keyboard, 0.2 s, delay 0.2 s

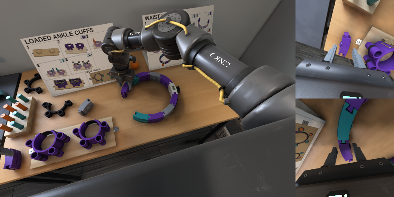R -120 614 464, 0 100 0, 95 0 -33, 48. L -567 585 98, 0 100 0, 91 0 42, 47. Head -16 58. Camera 664, 0 85 53, 100 0 0

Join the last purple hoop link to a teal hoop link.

R> d7 r15 w1
